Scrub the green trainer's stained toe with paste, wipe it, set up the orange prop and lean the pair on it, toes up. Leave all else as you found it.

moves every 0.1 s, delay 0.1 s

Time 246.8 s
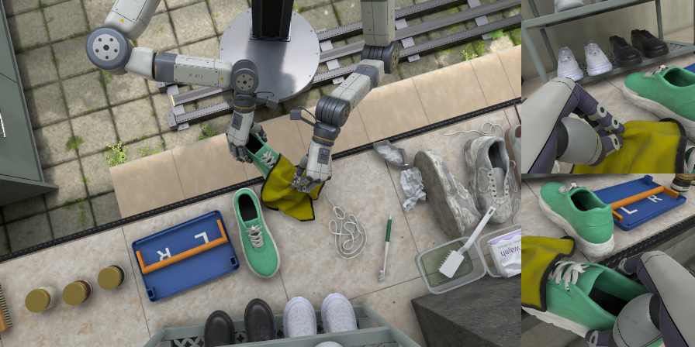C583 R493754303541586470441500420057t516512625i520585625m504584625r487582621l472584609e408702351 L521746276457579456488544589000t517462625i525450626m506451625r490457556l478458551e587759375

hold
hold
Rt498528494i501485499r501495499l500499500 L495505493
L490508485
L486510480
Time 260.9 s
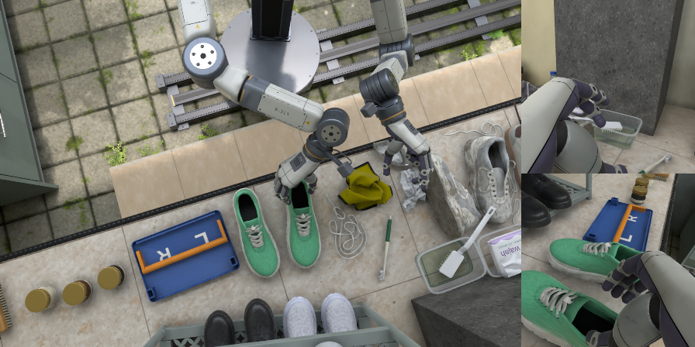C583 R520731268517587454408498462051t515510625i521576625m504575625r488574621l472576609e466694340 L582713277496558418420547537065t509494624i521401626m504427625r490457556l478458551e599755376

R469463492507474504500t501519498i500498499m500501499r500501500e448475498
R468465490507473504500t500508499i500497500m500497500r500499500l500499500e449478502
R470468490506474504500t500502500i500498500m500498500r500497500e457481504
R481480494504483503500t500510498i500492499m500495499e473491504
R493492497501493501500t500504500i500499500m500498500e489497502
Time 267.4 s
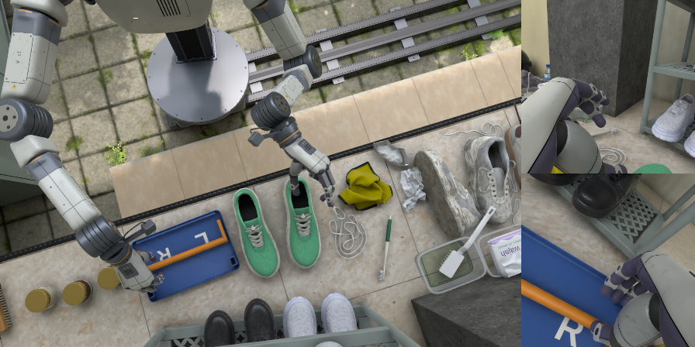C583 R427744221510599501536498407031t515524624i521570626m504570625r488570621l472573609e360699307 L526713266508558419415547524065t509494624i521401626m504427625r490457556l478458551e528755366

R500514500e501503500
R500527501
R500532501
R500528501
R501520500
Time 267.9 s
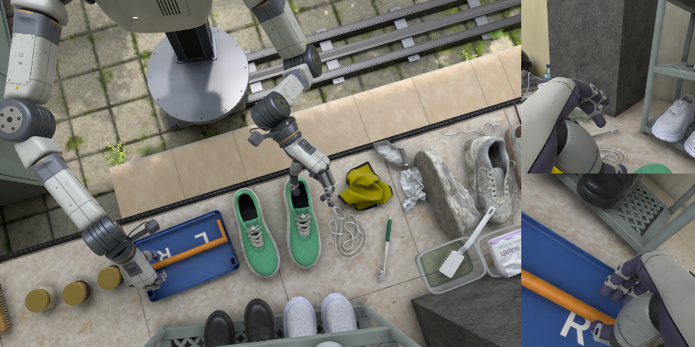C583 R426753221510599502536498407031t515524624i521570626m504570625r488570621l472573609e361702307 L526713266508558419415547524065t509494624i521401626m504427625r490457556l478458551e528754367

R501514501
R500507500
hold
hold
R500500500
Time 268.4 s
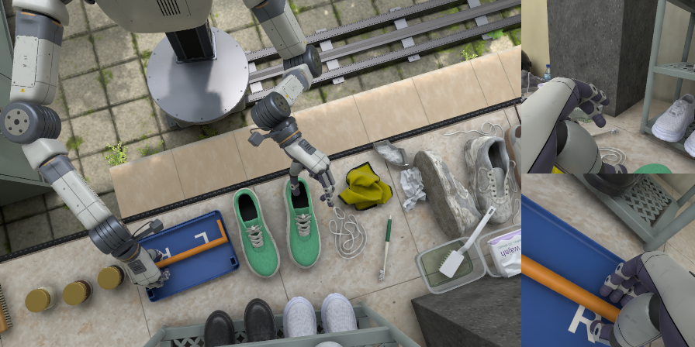C583 R427759221510599501536498407031t515524624i521570626m504570625r488570621l472573609e361705308 L526713266508558419415547524065t509494624i521401626m504427625r490457556l478458551e528754366

hold
Rt500512500i500487499m500489500r500489500l500488500
R500501500
R500502500t500511500i500494500m500489500r500489500l500489500
Rt500499500i500501500
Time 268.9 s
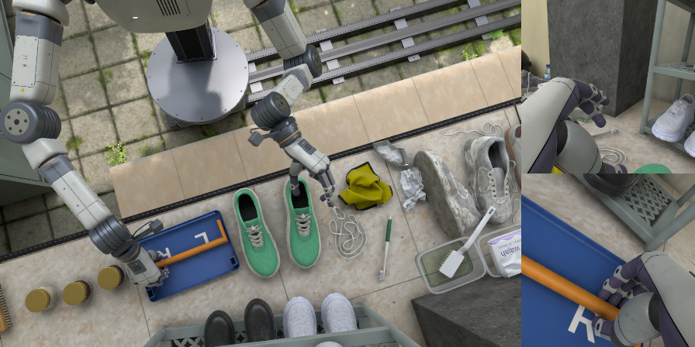C583 R427759221510599501536498407015t515531625i521561625m504562625r488562622l472564609e362705308 L526713266508558419415547524065t509494624i521401626m504427625r490457556l478458551e528754366

Rt501511496i500494498m500498499r500499500l500496500
Rt503523491i499488496m501496497r500497499
Rt503530487i499485494m501494496r500496498
Rt503530487i499484494
Rm500492497r501495498
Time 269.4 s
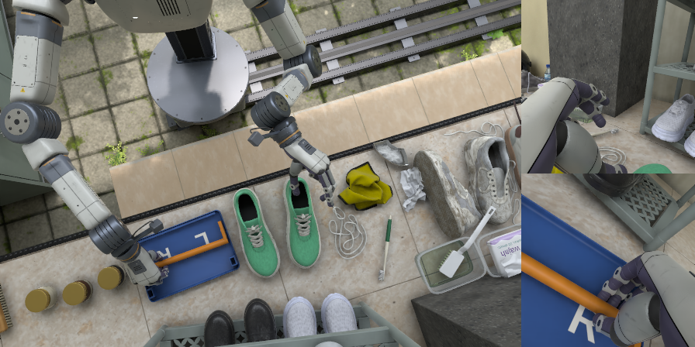C583 R427759221510599501536497407012t515533624i521560625m504561625r487560622l472557609e362705308 L526713266508558419415547524065t509494624i521401626m504427625r490457556l478458551e528754366

hold
Lt500502501i500499500m500498501
Lt502507501i500497500m500490502r500507509l502503504
Lt505512500i500495499m500478501r499499543l503507524
Lt506513499i500495498m500473499r497460564l500490549
Lt504511498m500480499r497430552l494451551
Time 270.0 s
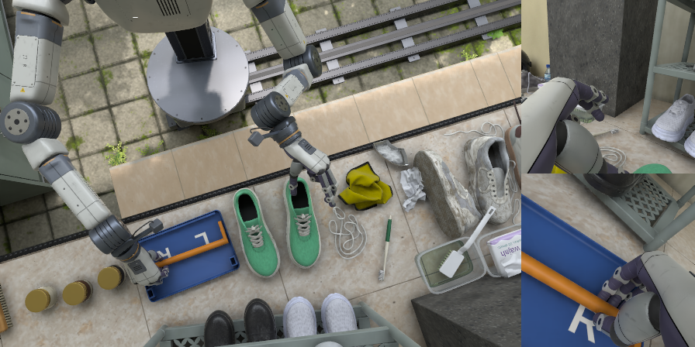C583 R427759221511599501536497407012t515533624i521560625m504561625r487560622l472557609e361705308 L526713266508558419415547524084t512503625i521397625m504412627r488464584l481466566e528754366

Lt502507499m500487498r498438522l490434527
Ll494453504
Lr500491498l498478494
R500500500t502527489m500493497 Lt500492501i500501500m501505500r501502499l500504501
R500488500t502524490i499485494 Lt500484501i500509500m501512500r500511499l501523504
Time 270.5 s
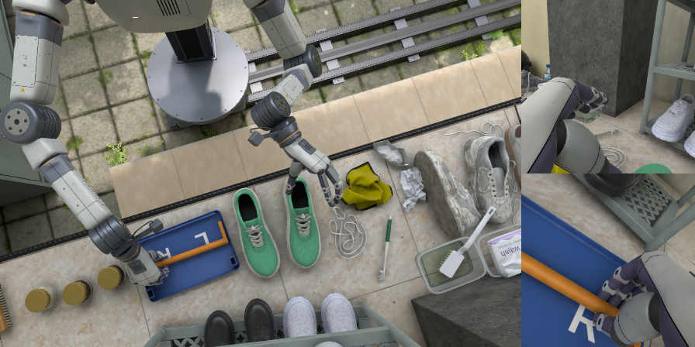C583 R427759221511599501536497407012t515533624i521560625m504561625r487560622l472557609e361705308 L526713266508558419415547524096t515512623i521399626m504394625r487395622l472401605e528754366

R500473500t502522491i499486495m500494497 Lt500485501m500512500r500512500
R500459502497500499500t501521492i499487495r500496498 Lt500487500i500507499m500512500r500512500l500510501
R501454505493501498500m501495498r500498499e481480501 Lt500487500i501507499m500512500r500512500l500503500
R501450508487502497500t500520493i500487496e472479504 Lt500487500i500510500m500512500r500512500
R502447512482503496500i500488496m501496499e467480507 Lt500488500i500511500m500512500r500512500l500502500
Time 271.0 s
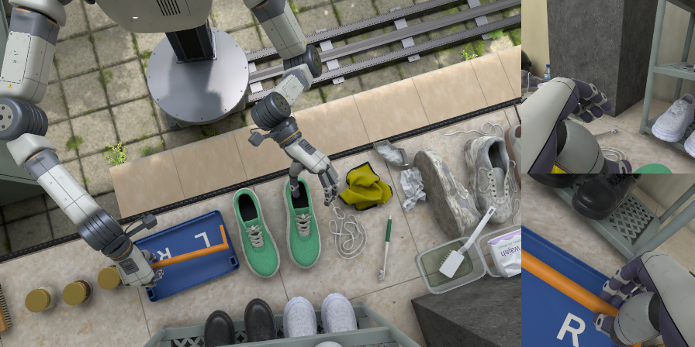C583 R427742222512599494535490407012t516533624i520561625m504560625r487559621l472557609e357699308 L526713266508558419415547524061t515489624i521412626m504414625r487414622l472423609e528754367

R502448514479504495500t500519493 Lt500497500i500511500m500511500r500511500
R502450515478504494500r500499500 Lt500498500i500509500m500505500r500505500
R503460515477504494500 Lt500498500m500504500r500504500
R503471515476504494500 Lt500496500i500502500m500501500
R503483515476504494500 Lt500498500i500501500m500502500
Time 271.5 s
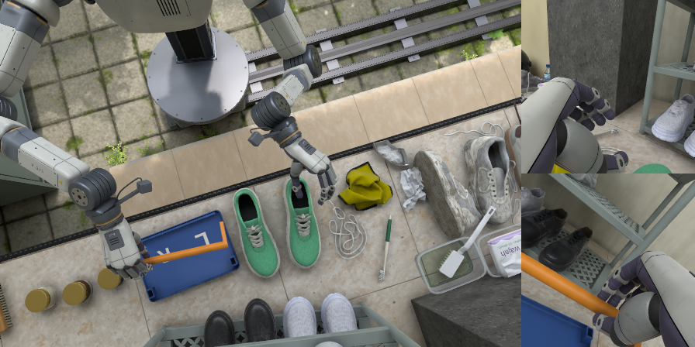C583 R428717228519588456526452416012t515533624i521561626m504561625r487560621l472557609e342694312 L526713266508558419415547524040t515481624i521426626m504426625r487426622l472424609e528755366

R503489515475504494500t500518494r501497499 Lt500495499i500504499m500502500
R503495514475504494500e495533508 Lt500499500i500501500m500501500
R504498514475504494500e499535508 Lt500501500
R504500514475505494500e505536507
R504502513475505494500e508536507 L498500499t500501500
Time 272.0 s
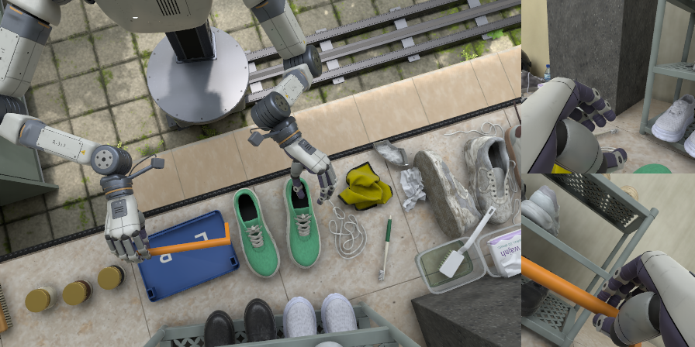C583 R430712234522558421513418444013t515532624i521560625m504560625r488560622l472557609e337709316 L526713266508558419415547524036t515479624i521428626m504427625r487427622l472424609e528754367

R504502513474505494500e510533507 L481496495503506496500
R503502512475504494500 L462491490507512492500
R503501508483503496500 L450488487509515491500
R501501503i499490496 L448488486510516490500e492483469
L448488486510517490500e491481469
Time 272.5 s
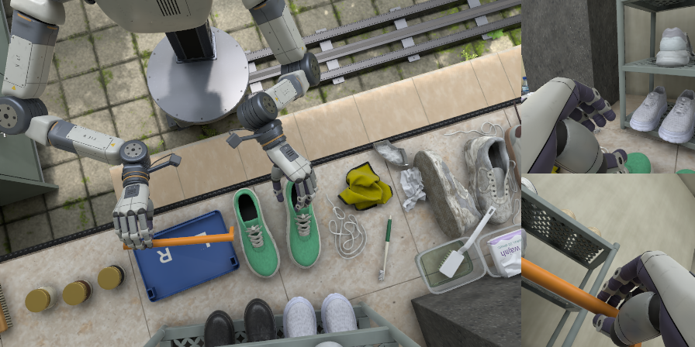C583 R431711239520523405502403477013t515532624i521560625m504560625r488560622l472557609e342724319 L510710262502565424425552542037t515479624i521427626m504427625r487427622l472424609e526751360

L449488487510516490500e488480469
L448488486510516491500e484479468
L448488486509516490500e482478468
L448488486509517490500e480476469
L448488486509516491500e478474470
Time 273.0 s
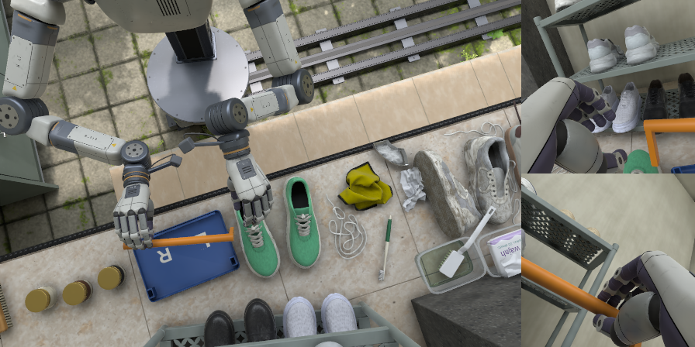C583 R431711239520523405502403477013t514532624i521559625m504560625r488560622l472557609e342724319 L483704255495578437452553570037t515479624i521427626m504427625r487427622l472424609e519741343

L448487486509516491500
L448488486509516490500
L447488486510517490500e482461474
L449488487509516491500e491452476
L469492492506510495500e498464485
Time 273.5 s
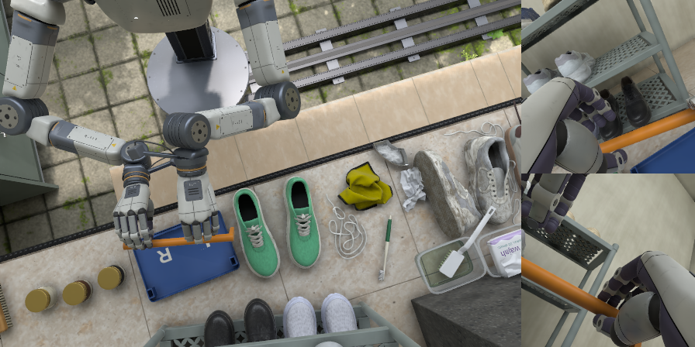C583 R431711239520523405502403477013t514532624i521559625m504560625r488560622l472557609e342724319 L456699248494589454484545588037t515479624i521427626m504427625r487427622l472424609e508725328

L489497497
hold
hold
L500500500
hold
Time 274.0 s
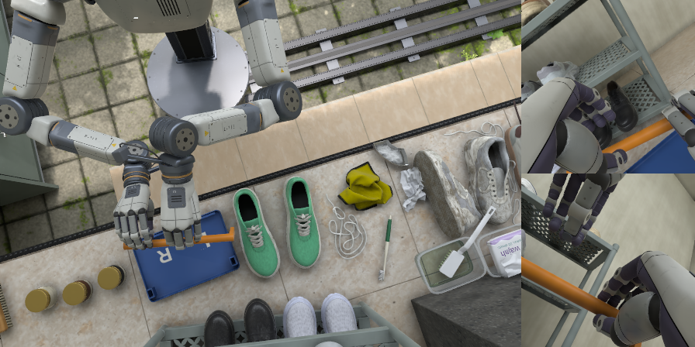C583 R431711239520523405502403477013t514532624i521559625m504560625r488560622l472557609e342724319 L451697246493590458490542590037t515479624i521427626m504427625r487427622l472424609e507716324

hold
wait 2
L499509495499501500500
L499518491498502500500
L500523489
Rt502519493i500491497 L500522490499501500500
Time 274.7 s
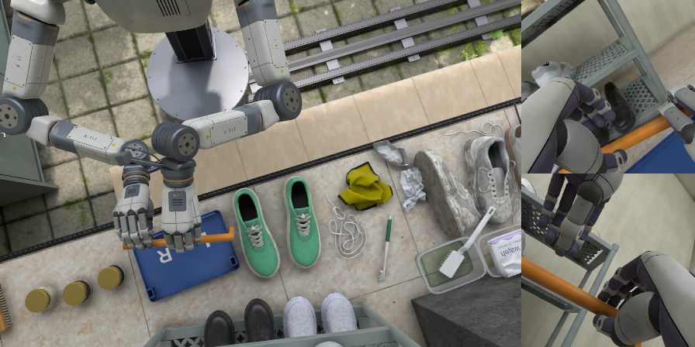C583 R431711239520523405502403477013t514532624i521559625m504560625r488560622l472557609e342724319 L450702244493590456492543590037t515479624i521427626m504427625r487427622l472424609e507718325

L499520491
L498518492
L498511494
L499505498
L500500500
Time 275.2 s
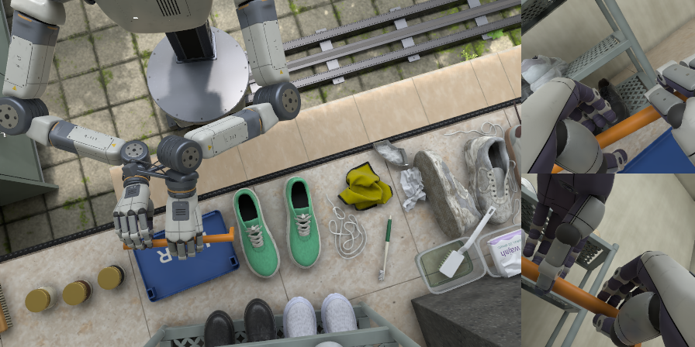C583 R431711239520523405502403477013t515532624i521560625m504560625r488560622l472557609e342724319 L450710240492589456493544590037t515479624i521427626m504427625r487427622l472424609e507723327

hold
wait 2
Lt500495500i500507500m500506500r500506500l500506500
Lt500488500i500513500m500512500r500512500l500513500
Li500514500m500512500r500512500l500512500
Lt500489500i500507499l500508500
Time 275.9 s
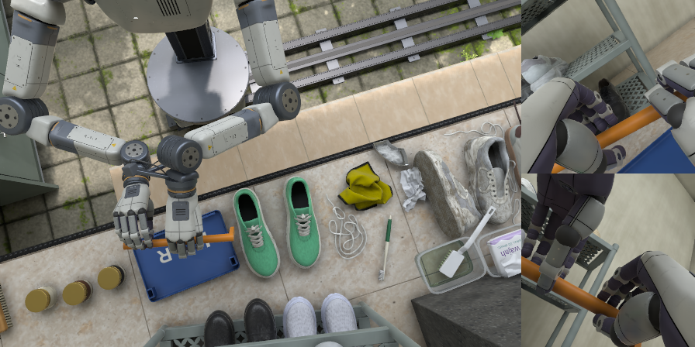C583 R431711239520523405502403477013t515532624i521560625m504560625r488560622l472557609e342724319 L450710240492589456492544590021t515472624i521436626m504436625r487435622l472433609e507723327

Lt500499500i500503499m500505500r500505500l501505500
Lt500498499i500504499m500500499r500506500l500506500
Lt501492497i500507498m500501499r500502499
Lt502485495i500509497m500502498r500502499
Lr500502499
